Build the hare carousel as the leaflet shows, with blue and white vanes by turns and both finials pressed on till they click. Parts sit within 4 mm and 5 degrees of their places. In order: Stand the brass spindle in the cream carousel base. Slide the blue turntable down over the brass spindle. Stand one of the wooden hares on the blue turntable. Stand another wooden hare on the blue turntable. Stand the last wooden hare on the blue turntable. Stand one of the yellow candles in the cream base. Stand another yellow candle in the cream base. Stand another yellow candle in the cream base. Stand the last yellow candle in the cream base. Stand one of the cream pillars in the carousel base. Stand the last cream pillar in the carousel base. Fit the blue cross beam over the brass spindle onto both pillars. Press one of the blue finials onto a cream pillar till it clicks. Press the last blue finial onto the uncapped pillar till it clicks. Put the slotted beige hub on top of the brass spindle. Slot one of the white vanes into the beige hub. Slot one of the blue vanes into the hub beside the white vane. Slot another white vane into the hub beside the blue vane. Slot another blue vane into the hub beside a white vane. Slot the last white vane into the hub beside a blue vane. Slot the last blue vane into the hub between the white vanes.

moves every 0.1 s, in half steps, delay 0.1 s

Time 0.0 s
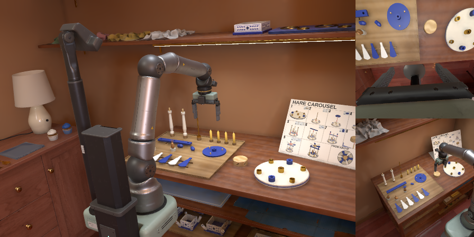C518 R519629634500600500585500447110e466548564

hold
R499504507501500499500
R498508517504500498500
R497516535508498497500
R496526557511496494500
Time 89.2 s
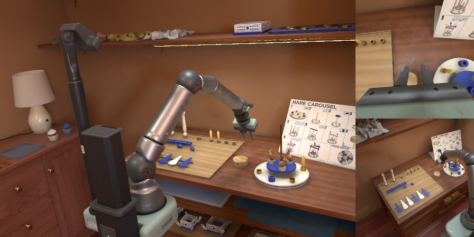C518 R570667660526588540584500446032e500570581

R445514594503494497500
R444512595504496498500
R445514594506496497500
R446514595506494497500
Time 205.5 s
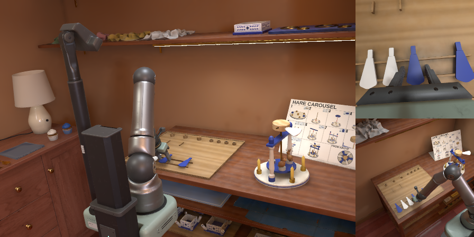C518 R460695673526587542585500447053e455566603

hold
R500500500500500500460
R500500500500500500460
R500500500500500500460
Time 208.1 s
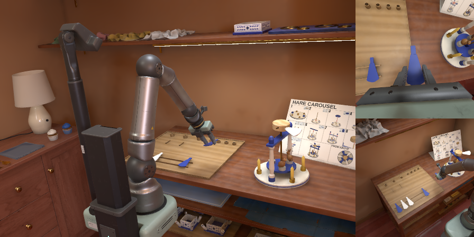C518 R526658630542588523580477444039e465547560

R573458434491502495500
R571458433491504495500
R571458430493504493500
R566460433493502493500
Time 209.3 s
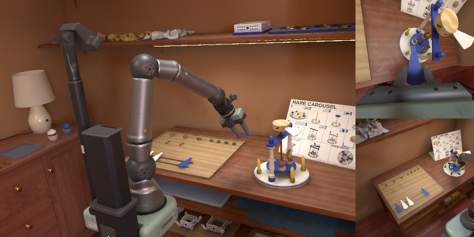C518 R561638596551586509574462445039e462545550

R582474451493502493500
R578480464493502493500
R567486478494502495500e545510501
R549494491
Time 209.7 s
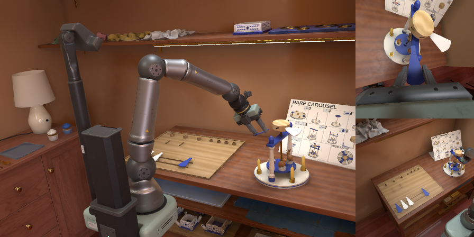C518 R578634588554584504572456446039e471547550

R532498495499502499500
R516498501
R507498501499500499500
hold
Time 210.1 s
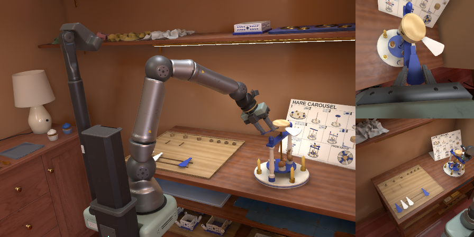C518 R582633587555584503571455446039e475548551

hold
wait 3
R504502504
R509502508
R510502510
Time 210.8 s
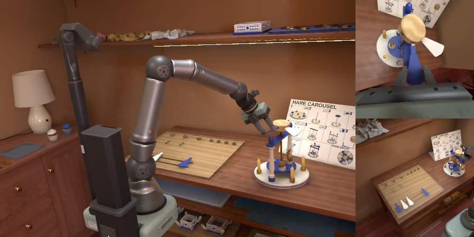C518 R583634588555584503571455446039e476549551

R507502510
R506502508
R507502507
R510502510
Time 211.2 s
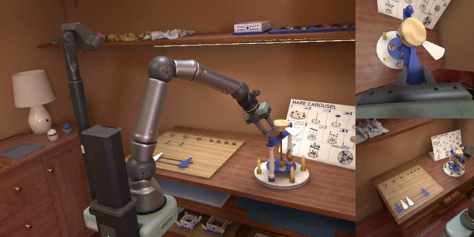C518 R585634590555584503571455446039e478549552

R512502514
R512502514
R510502512
R509502511
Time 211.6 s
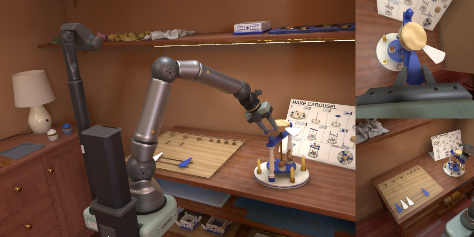C518 R587634593555584503571455446039e480551554

R506502505501500499500
R501502501503500497500
R500504497504498496500
R498504496504496493500
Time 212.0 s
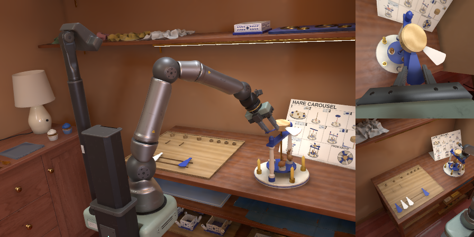C518 R588635593557582505571454446039e480551554

R498504496504496493500
R497504497
R500502497501500499500
hold
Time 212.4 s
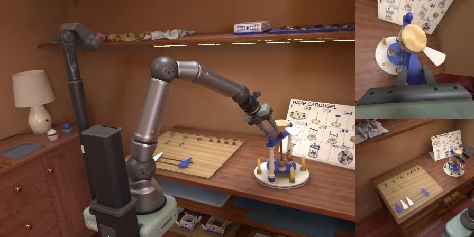C518 R588636593560580507570453446039e479550553

hold
hold
R500500500500500500511
hold
hold
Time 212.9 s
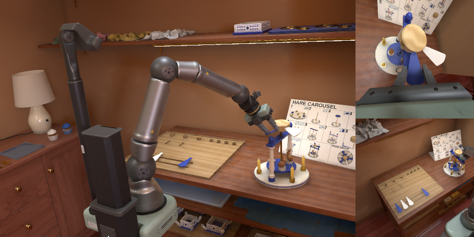C518 R588636593560580507570453446050e479550553

hold
R499494501
R494484500
R489468500
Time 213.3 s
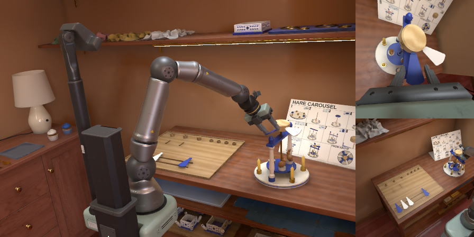C518 R587634593560580507570453446050e478550553

R482452499
R470456505501498501503
R457474517503498503500
R443500532504498504500
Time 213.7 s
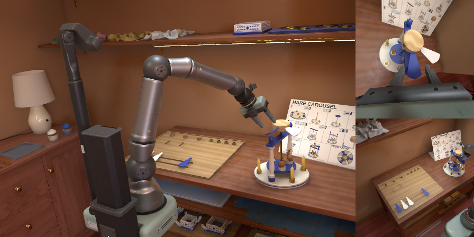C518 R581626594559580509571454446053e470547551

R428524545506498508500
R417536551509496514500
R411540554512492517500
R408540554515490519500
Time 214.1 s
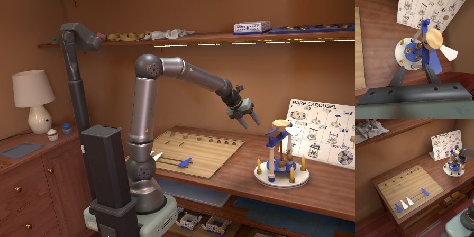C518 R563632605551584516576464446053e464546551

R410540555515488522500
R408538557516486524500
R407538558518486525500
R406538557518488525500
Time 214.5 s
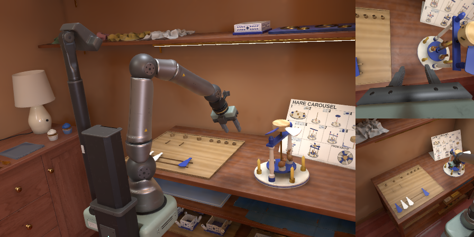C518 R543641617534589531585484450053e460545550

R406538557516488526500
R407538555515488525500
R408538557515488522500
R410536555513492518500
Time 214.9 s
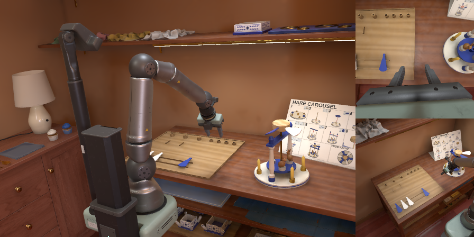C518 R522649629515589543590505457053e461545552

R410538552509494514500
R410538552507496510500
R413536552506498505500
R417536551503502503500
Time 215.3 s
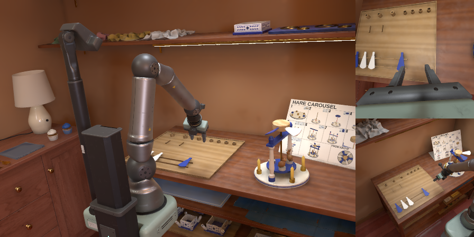C518 R503658641508587549591514460053e463546555

R419536548500504500500
R428530545498504496500e498508537
R443524534498504496500
R457518525498504496500
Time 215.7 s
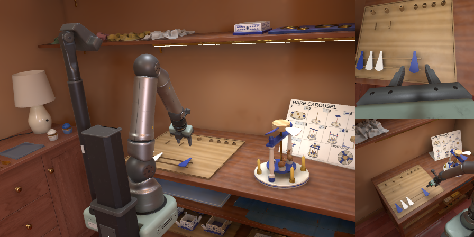C518 R487665650511587548590512457053e462547563

R460518523498504496500
R461518524498504496500
R461518524498504496500e463506537
R460516523498504496500e459508535
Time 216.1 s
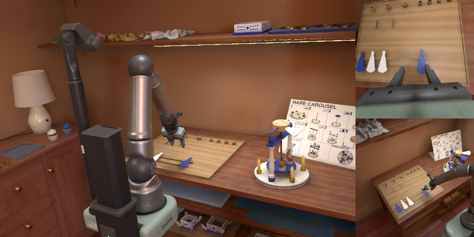C518 R479669655515587546589509455053e454549571

R461516524497506494500e453510535
R460516525497506494500
R450524530497506494500
R435530537497506492500
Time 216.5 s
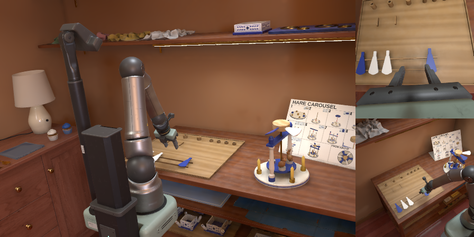C518 R469673661520588543587504451053e443552580

R421534546497506492500
R417534548498506493500e418538547
R424534546e433538539
R432530540501502499500e446534531
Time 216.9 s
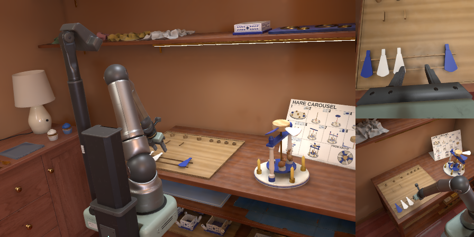C518 R452680671526587541585499447053e425560590

R447522530e463526522
R464514521503500503500e476516513
R478510512e488510507
R490504505
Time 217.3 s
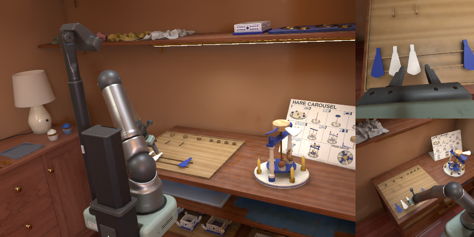C518 R444684676526587542585501447053e419564594

R497502503
hold
R500500500
hold
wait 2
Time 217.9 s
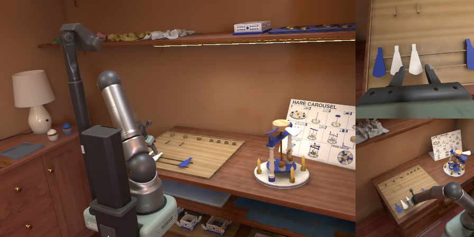C518 R443684677526587542585501447053e419564594

R504510504
R507520510
R510530515
R510536518501500499500
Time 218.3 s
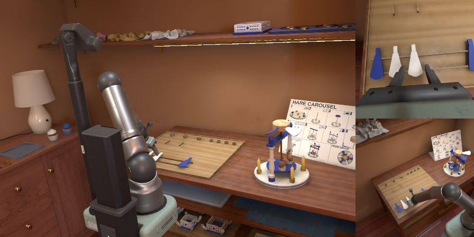C518 R445688679526587542585501447053e418567598

R512536517
R509530514
R507518510
R503508506
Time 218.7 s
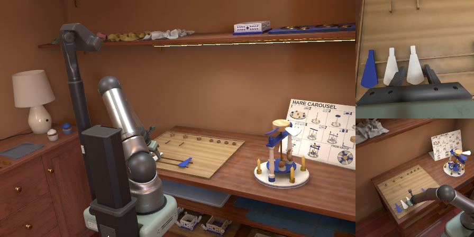C518 R447695682526587543585500447053e416572603

hold
R500502500
R499502499500498500460
R500500500500498500460
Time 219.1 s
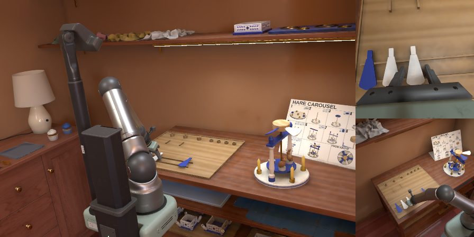C518 R447695682526587543585500447053e416572603

R500498500500500500460
R500500500
hold
R500500500500500500490
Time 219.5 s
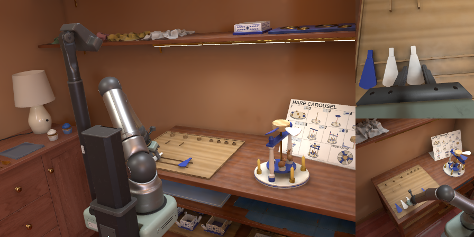C518 R447695682526587543585500447039e417572603

R500500500500500500490
R500500500500500500490
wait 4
R500490500
R504480498
R518476490497504500500
R536476482494510500500
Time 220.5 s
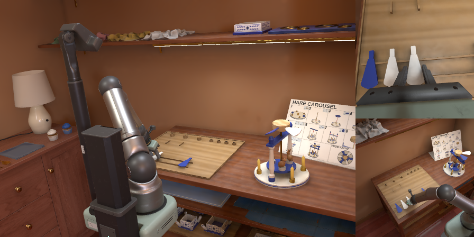C518 R447692681526587543585500447039e419570602

R557472471493516499500
R574468462490518499500
R585462456490520499500
R588460453490522499500
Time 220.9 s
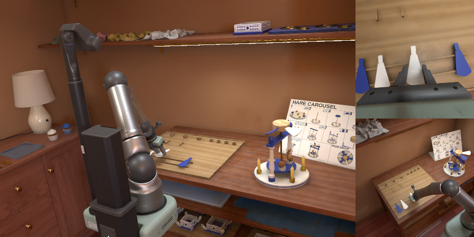C518 R461685674531589534578496437039e429563597

R588460453490524499500
R589462455490524499500
R589462455489522500500
R588460453489522500500
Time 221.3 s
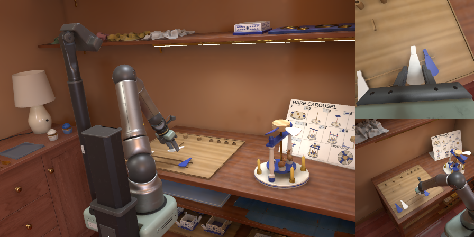C518 R481677664536591521566491425039e439558592

R586458455490522499500
R586460455489522498500
R588460453489524498500
R588460453490524499500
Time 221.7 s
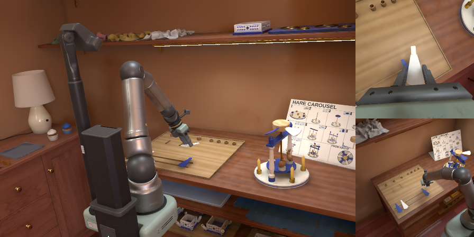C518 R500668654539592507552484416039e447555588

R586460455490522499500
R586460455490522499500
R585460453489522500500
R586460452487522499500
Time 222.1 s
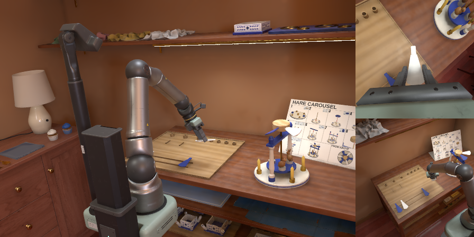C518 R519659644540592494537478410039e453555586

R586460455489522498500
R586460455490524499500
R586458455490524499500
R585460453490522499500
